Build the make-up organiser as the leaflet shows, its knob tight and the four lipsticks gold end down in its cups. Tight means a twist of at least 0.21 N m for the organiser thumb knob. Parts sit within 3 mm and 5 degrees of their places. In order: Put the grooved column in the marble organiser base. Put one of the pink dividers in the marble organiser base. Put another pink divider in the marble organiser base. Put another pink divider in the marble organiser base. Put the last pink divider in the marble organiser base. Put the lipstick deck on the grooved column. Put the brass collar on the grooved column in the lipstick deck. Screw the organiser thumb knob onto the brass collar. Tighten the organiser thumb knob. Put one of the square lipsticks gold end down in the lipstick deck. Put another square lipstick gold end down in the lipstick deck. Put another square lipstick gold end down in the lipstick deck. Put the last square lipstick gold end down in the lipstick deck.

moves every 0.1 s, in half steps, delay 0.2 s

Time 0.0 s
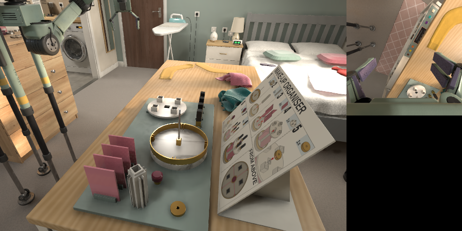C532 R435545545503600506596495526120e361515587

hold
B501498499
B504494496
B508489491
B511483487
B515477483
B518472479
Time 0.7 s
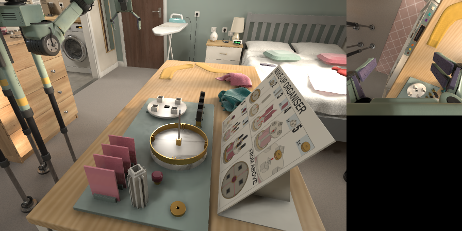C532 R438545539504600506597495525120e364515584

B521468475
B523464473
B525462472
B526459469
B527457467
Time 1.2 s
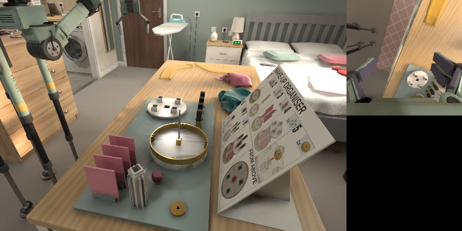C532 R453545510504600506599495516120e382515562

B527457468
B527458469
B527458469
B525460470
B524463472
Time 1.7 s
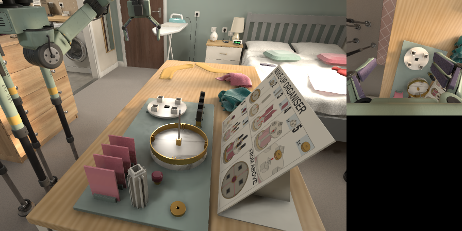C532 R470545467504600505600495504120e406515528

B521467475
B519471478
B516476482
B513480485
B509486489
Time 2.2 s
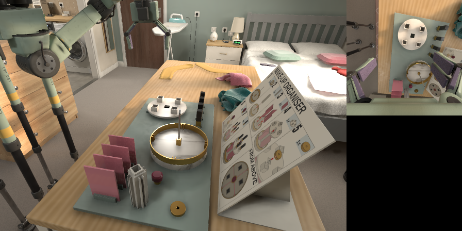C532 R480545432505600505600495494120e422515497

B506492493
hold
hold
hold
hold
